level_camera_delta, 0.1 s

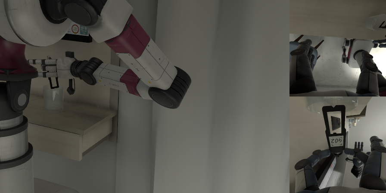R -337 302 1338, -76 8 64, -64 1 -77, 33, tips 0 -27 129, 23 87 141, 0 23 131, -23 86 140. L -560 205 1343, 0 100 0, 92 0 -39, 126, tips 0 76 145, 23 -74 147, 0 -74 147, -23 -74 147. Camera 480, 2 29 96, 100 -5 0

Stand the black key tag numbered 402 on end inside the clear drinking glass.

R498529503500499500485t500504498i500499500m500495498r500500500 L500500500
